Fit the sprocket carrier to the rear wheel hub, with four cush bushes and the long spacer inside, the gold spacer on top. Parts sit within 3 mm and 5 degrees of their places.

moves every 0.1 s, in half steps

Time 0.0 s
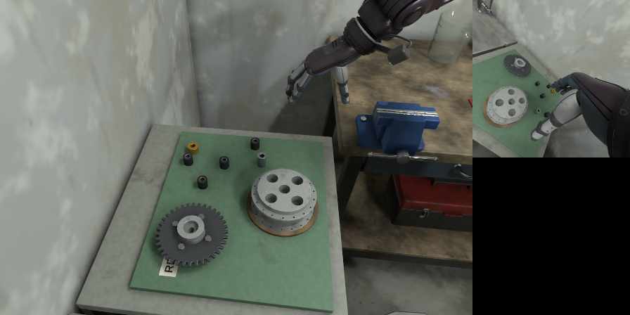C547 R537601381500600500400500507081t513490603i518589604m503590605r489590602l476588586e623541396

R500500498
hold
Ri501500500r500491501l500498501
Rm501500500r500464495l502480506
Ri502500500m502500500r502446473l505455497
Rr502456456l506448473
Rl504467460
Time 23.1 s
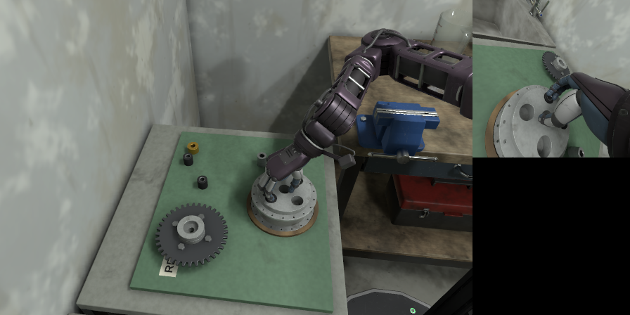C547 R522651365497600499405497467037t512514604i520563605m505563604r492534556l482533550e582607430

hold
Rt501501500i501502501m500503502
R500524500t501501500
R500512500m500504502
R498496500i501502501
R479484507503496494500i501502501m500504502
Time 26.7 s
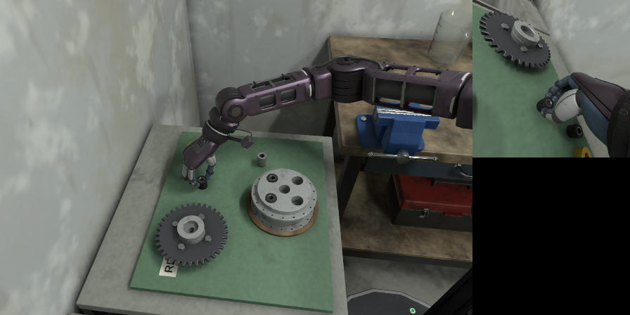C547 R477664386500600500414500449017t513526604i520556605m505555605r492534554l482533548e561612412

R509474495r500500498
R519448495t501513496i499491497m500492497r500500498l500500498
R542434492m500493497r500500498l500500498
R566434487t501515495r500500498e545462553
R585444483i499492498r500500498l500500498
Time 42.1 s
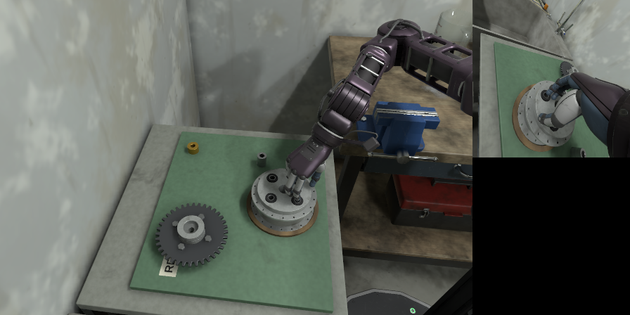C547 R534650368499600500419499442038t513515604i521565606m505565606r492534556l482533550e592604435

R462474570i499499500m500500499
R454484585500502500500m500499499
R447496592500502500500m500498499
R447506594
R447518592502502500500
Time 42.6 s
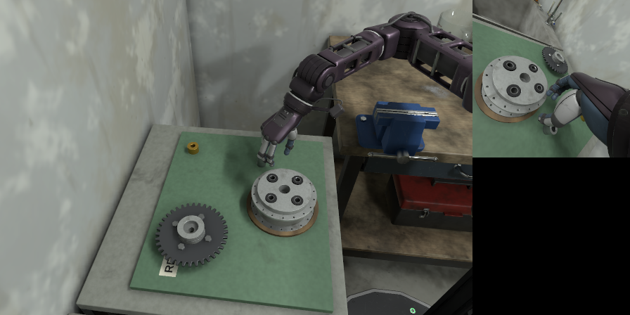C547 R523647388500600500418500443036t513515604i520564606m505564605r492534556l482533550e597601437

R452530586
R465540562502502500500
R481542536
R492528513e498500500
R500510502e498498500
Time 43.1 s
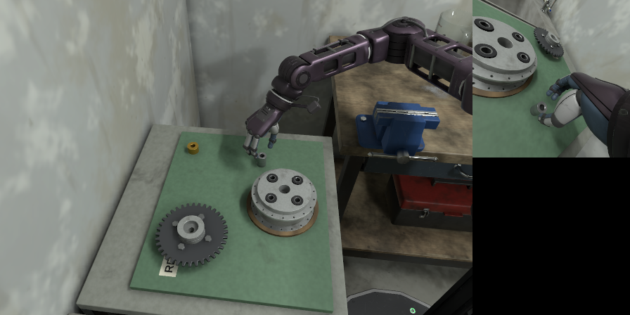C547 R515656403501600500417501444036t513515604i520564606m505563605r492534556l482533550e595603436

Re500500500
hold
R500502498t500504501i500494500m500495500
R498512498
R498524498t500504500i500493499m500495500
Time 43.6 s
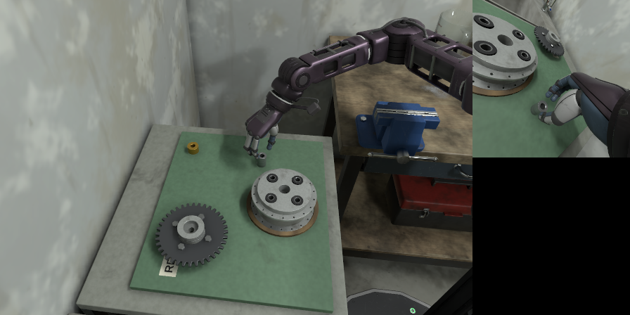C547 R514657403500600500417501444030t513517605i520560606m505560605r492534556l482533550e595603436

R501528496t500505500i500493500m500495500
R503524496t500505500i500494500m500495500
R502514498t500505500i500495500m500495500
Rt500505500i500493500m500495500
Rt500500499i500498500m500495500
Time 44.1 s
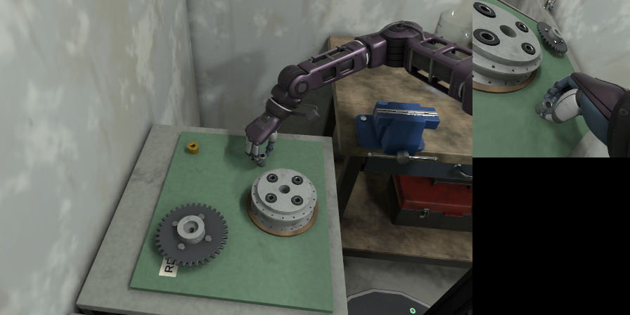C547 R514662403500600500417500444018t512522605i520552606m505553606r492534556l482533550e595605436

Rt500504499i499497499m500499499
Rt501512497i499495498m500497498r500500499l500500499
Rt502519495i499492497m500495497r500500497l500500498
Rt502520494i499491497m500493497l501500498
Ri498490496l501500498
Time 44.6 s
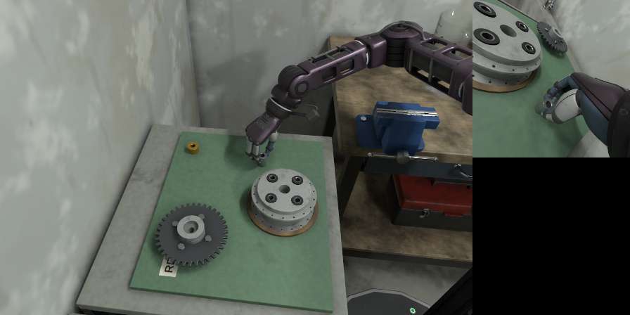C547 R515662403500600500417501444016t512524604i521552606m505552605r492534553l482533548e595605436

Rr500500498l501501498
R501494496r500500498
R501468492r500500498l500500498
R504438484
R511418461t503517495r500500498l500500498
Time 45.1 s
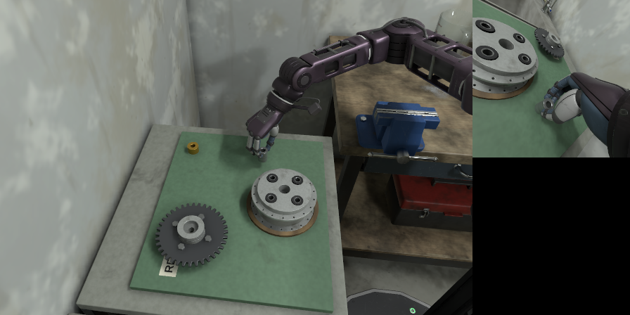C547 R515654401500600501417500445016t512524604i520552605m506552605r492533551l482533546e595603436

R519414438
R525426419498498500500
R529442407498496500500r500501498l500501498e482480496
R532466397500496500500e475488493
R532488399e465496487
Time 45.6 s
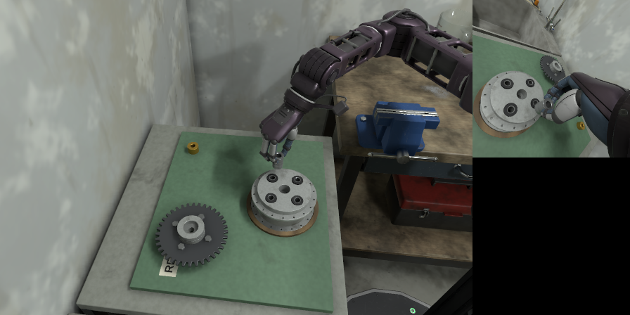C547 R522639378500600501418500443016t512524604i520552605m506552605r492534548l482535543e592598435

R525514423498498500500
R515532452498498500500r500501499
R507528477
hold
hold
hold
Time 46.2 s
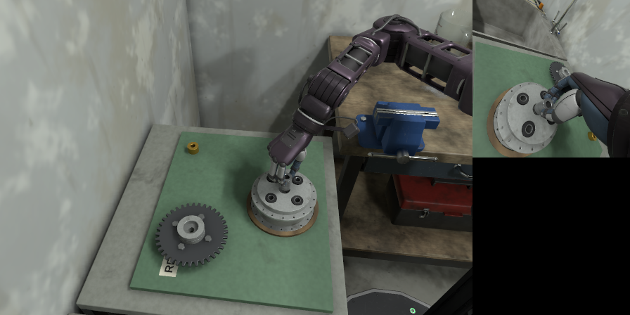C547 R525644369500600500419500442016t513524605i520552605m506552605r492535547l482535543e588601433

R500502498
R500508498
R500510498
R500510498
R500508498
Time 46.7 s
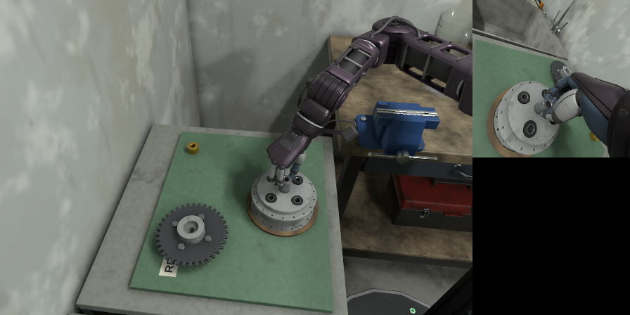C547 R525646369500600500419500442016t513524605i520552605m506552605r492535547l482535543e588602433

R500508498
hold
hold
hold
R503506496
R503516496
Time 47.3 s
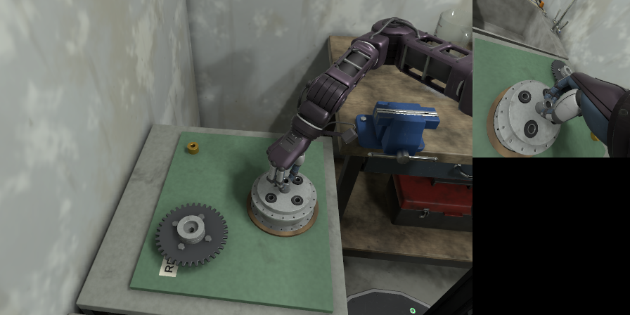C547 R524648369500600500418500442016t513524605i520552605m506552605r492535547l482535543e588602433

R500520498
R500518498t504518495r499501500
hold
hold
R500500498
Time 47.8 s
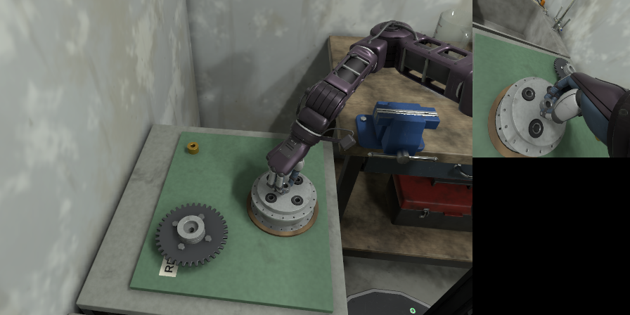C547 R525652369500600500419500442016t514524605i520552606m506552605r491536547l482535543e588604433

hold
Rt501514496i499492498m499495498
R500502498t500505499i500497499m500498499
Rt500499500i500501500m500501500
Rt500497500i500503500m501503500
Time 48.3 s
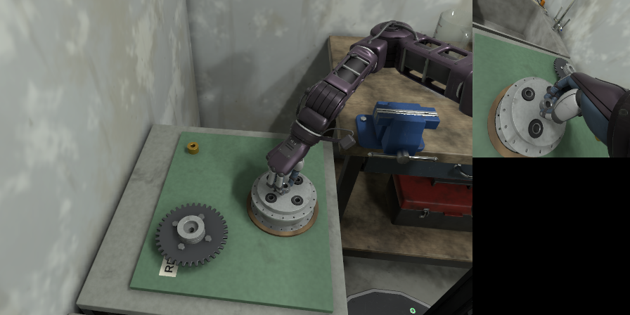C547 R524652369500600500419500442017t514523605i521553606m505552605r491536547l482535543e588604433

R500494498t500495500i499505500m500505500
R497468495t500483499i501518499m500518499r500498502l500500502
R485446490t500475499i499526499m500526500r500498505l500499503
R451452475502498500500t499481499i500520499m500521500r500500504l501498505
R417474460502494500500t499490500i499510500m500511500r500500503l500499503
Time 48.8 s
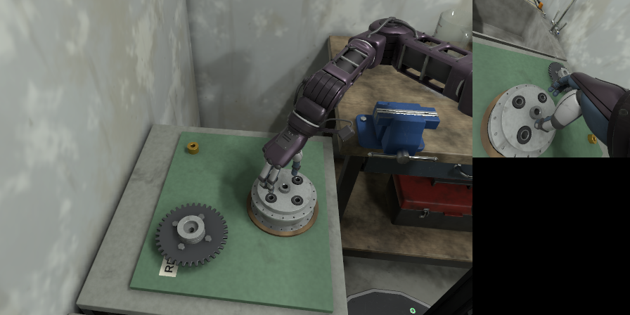C547 R520644368500600500419500442064t513501604i520578605m506577605r491534551l482534546e583601431

R395494453500494500500r500500502l500500503e411498445
R391502453500494500500l500500501
R395508453500494500500t500501500r500500502l500500501
R398512452500494502500l501500501
R397518454500496502500r500500502
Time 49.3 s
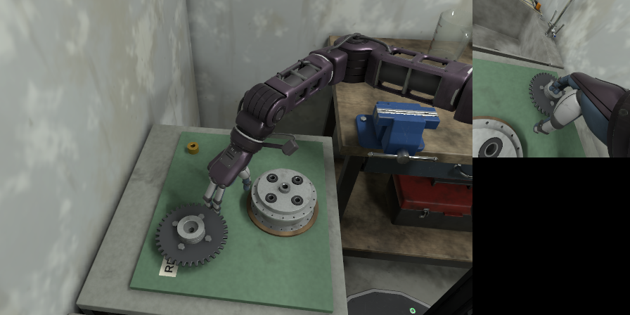C547 R493644356501600500423501437068t512499605i520580606m506580605r491534554l482533549e560603414

R401522456502496502500
R420528463502496502500l500500501
R443530472
R472522486
R493508495500500502500
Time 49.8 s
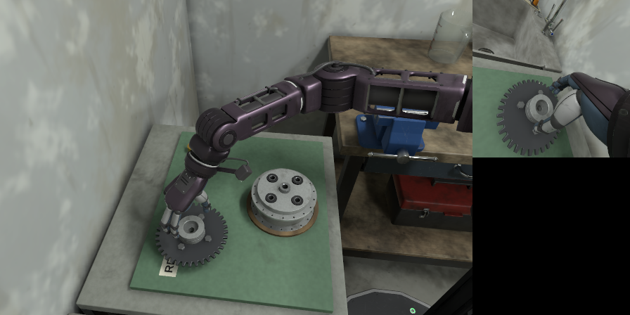C547 R474651347501600500424501435068t512499604i520580606m506580605r491534555l482533550e549606396

R500500500
hold
hold
R501514496t500505500i500496500m500495500
R503528496
